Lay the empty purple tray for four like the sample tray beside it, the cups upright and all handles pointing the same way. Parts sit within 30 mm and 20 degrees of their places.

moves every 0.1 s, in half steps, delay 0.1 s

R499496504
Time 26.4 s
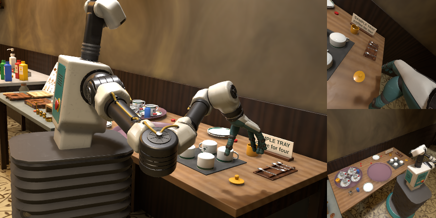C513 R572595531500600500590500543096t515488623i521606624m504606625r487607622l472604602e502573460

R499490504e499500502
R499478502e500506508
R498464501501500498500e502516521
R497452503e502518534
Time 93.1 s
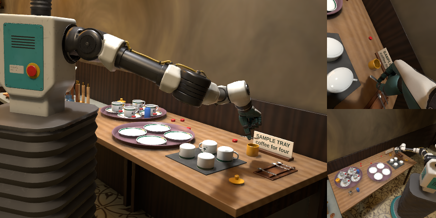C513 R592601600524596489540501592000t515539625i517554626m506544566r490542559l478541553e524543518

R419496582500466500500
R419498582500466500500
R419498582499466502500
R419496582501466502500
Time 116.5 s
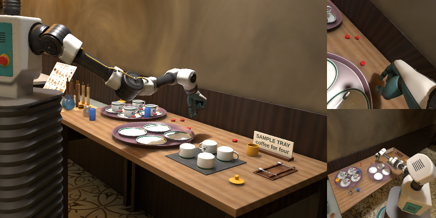C513 R546602683499600500558500581007t515531624i515563625m506543574r490540566l478539559e469557613

hold
hold
hold
hold
B500498499
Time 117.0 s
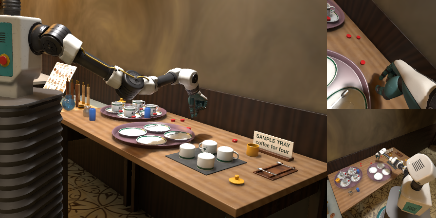C513 R546602682500600500558500582007t515531624i515563625m506543574r490540566l478539559e469557613

B498493497
B496485493
B495478490
B493471487
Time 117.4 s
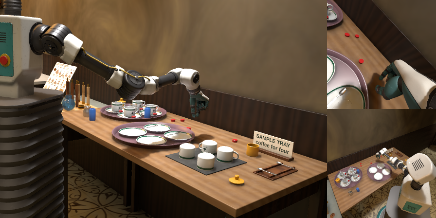C513 R548601679500600499558501581007t515531624i515563625m506543574r490540566l478539559e472557610

B492467484
B491463483
B490461482
B490461482
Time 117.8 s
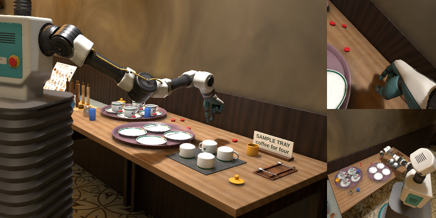C513 R567602660500600500563501578007t515531624i515563625m506543574r490540566l478539559e488557594

R494494498 B491463482
B491466484
B493472487
B495478490
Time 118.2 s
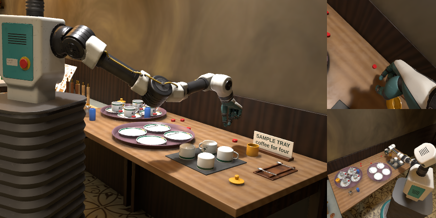C513 R584602641499600500567501575007t515531624i515563625m506543574r490540566l478539559e501557579

B496485493
B498492496
B499496498
B499492496
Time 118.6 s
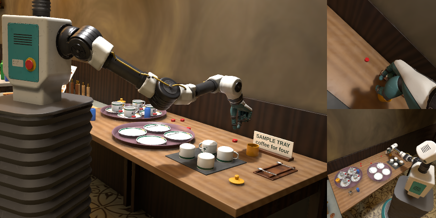C513 R589602634499600500568500573007t515531624i515563625m506543574r490540566l478539559e504557575

B498483492
B498475489
B497468486
B496463483
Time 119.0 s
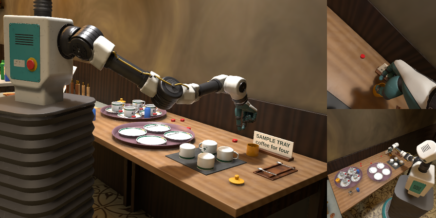C513 R595601627500600499569501572007t515531624i515563625m506543574r490540566l478539559e510557570

B495460482
B495459482
B495461482
B496463482
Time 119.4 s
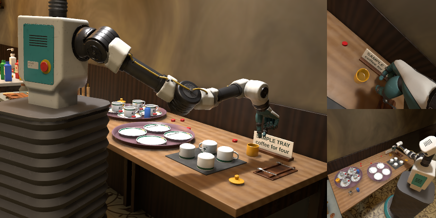C513 R613602607499600500573501568007t515531624i515563625m506543574r490540566l478539559e523557554

B496467484
B497472487
B498479491
B499488495
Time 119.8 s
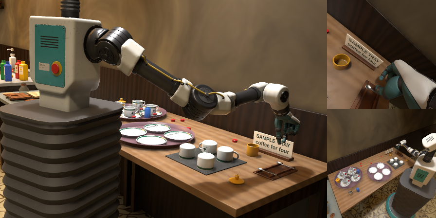C513 R626602588499600500576500565007t515531624i515563625m506543574r490540566l478539559e534557540

hold
hold
hold
hold
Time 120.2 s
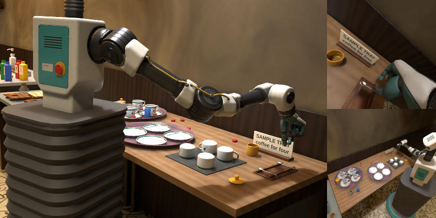C513 R629601585500600500577500564007t515531624i515563625m506543574r490540566l478539559e537557537

hold
hold
hold
hold
